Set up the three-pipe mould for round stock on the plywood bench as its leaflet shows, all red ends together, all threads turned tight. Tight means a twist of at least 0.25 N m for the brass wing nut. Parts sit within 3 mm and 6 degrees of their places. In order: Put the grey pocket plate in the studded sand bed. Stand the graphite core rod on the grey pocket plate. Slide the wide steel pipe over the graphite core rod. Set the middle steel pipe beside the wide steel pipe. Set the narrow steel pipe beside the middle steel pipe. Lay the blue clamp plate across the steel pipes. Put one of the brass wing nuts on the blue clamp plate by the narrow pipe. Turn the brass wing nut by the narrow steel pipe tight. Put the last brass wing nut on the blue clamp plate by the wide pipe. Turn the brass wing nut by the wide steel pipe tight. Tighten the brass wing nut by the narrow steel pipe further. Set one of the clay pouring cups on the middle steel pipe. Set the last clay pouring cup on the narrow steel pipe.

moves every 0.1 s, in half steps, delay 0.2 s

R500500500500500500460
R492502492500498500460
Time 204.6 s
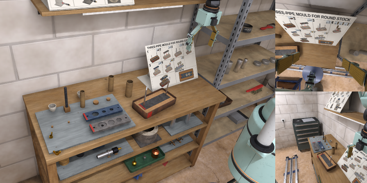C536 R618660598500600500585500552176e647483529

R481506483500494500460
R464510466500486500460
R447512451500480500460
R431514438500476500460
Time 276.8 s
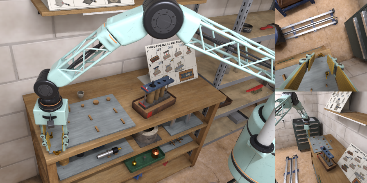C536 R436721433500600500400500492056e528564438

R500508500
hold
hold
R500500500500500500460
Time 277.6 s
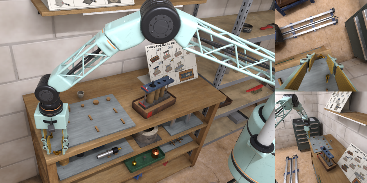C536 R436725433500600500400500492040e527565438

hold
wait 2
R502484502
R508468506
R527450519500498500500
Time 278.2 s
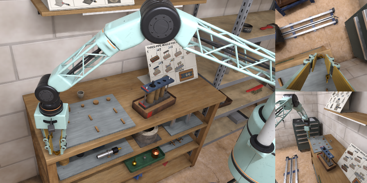C536 R436724433500600500400500492035e528565438

R550448531500496500500
R573454544500494498500
R587462551500492496500
R591472555500492496500
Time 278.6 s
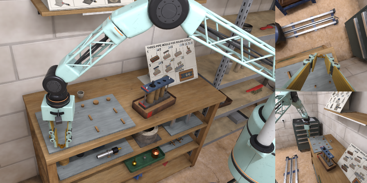C536 R446714439498600500401498489035e534549442

R591472557502492494500
R591474557502492494500
R593474557502492494500
R593474557500492494500
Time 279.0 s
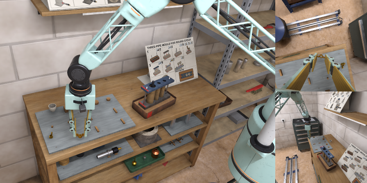C536 R465708451497600500402497483035e543533449

R593474557500494494500
R591476559502494494500
R591476557502492494500
R593476557502492494500
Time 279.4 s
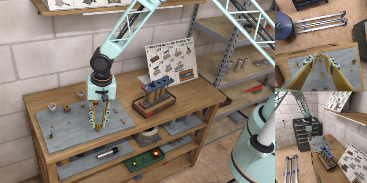C536 R485703463497600499403497478035e552520458

R593476557502492496500
R591474557502492496500
R591474559502492494500
R589474561500492494500
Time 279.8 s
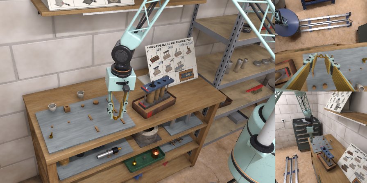C536 R504697475497600500404497472035e563509466

R589474561500492496500
R587474561502492496500
R588476563502492494500
R586476565502492494500
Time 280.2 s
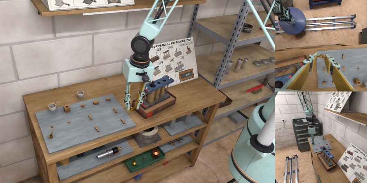C536 R523692488497600499406497466035e574500475

R586476567502492496500
R584474570502492496500
R580474574502492496500
R576474576502492496500
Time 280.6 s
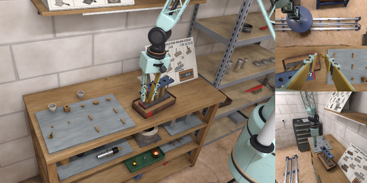C536 R542686502498600499408498461035e586493485

R572476578502492496500
R565476587502492496500
R559476593502494496500
R549476597502494496500
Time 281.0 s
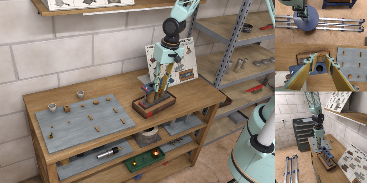C536 R557681519498600499411498455035e599487496

R543478600504492496500
R537482600504492496500
R537484594504494496500
R530496578504496498500
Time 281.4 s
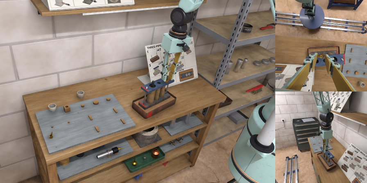C536 R567676539499600498413498450035e609486506

R521510559504496498500
R510520532
R503522512
R498514502
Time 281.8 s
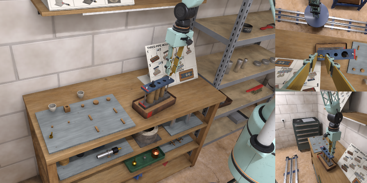C536 R572677551499600498414498448035e612488514

hold
hold
R500506502
R500514504
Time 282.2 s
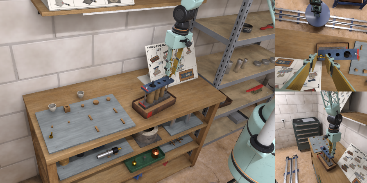C536 R572678551500600500415500448035e611489514

R500516504
R500512502
hold
hold
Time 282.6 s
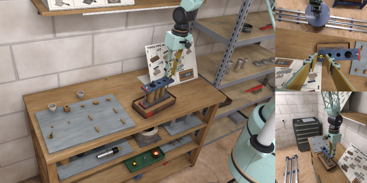C536 R572681552500600499415500448035e609490516

R498504502500500500500
hold
hold
R500504502500534500500
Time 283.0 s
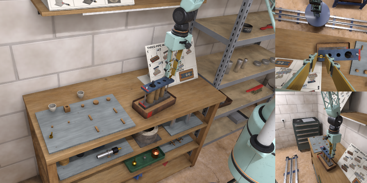C536 R572681552500600500415500448035e609490516

R500504502500568500500
R500504502500582500500
R500504502502582500500
R498504502500584500500
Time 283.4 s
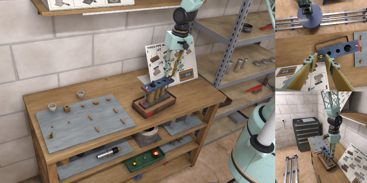C536 R572681552500600500401500485035e609490516

R498504502500584500500
R498504502500584500500
R498502502502584500500
R498502502502582500500
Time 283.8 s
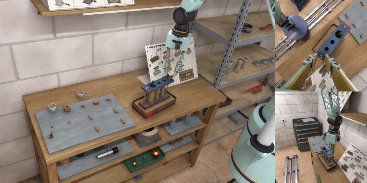C536 R572681552500600500411500545035e609490516

R498502502500582500500
R498504502500584502500
R498502502500584500500
R498502502500584500500
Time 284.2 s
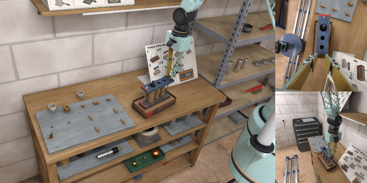C536 R572681551500600500453500588035e609490516

R498502502500584500500
R496502502502582502500
R496502502502582500500
R496502502502584500500
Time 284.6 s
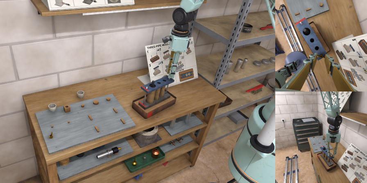C536 R572681551501600500512500599035e609490516

R498502504500568502500
R498502504500536502500
hold
hold
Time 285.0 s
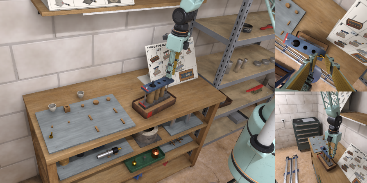C536 R572681551501600499554500584035e609491516

R498502504502500502510
R498502504502500502504
hold
hold
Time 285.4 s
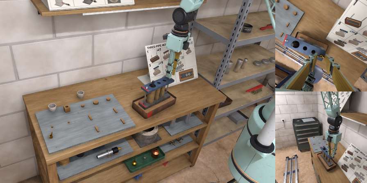C536 R572681552501600500555500584044e609491516

R500500498
R510502493
R519504487
R527502483
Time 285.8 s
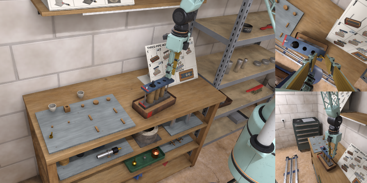C536 R573682551501600500555500584039e609491516

R527504483
R517504487
hold
R500500500
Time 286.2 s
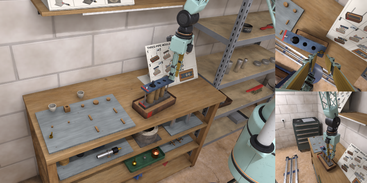C536 R578683548500600500555500584039e611489515

R500500500500500498461
R500500500
hold
hold
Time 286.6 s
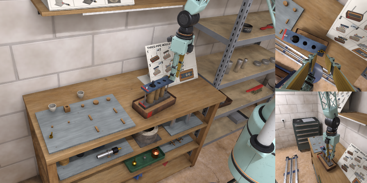C536 R578683548501600500555499584036e610489515

hold
hold
hold
R493500490
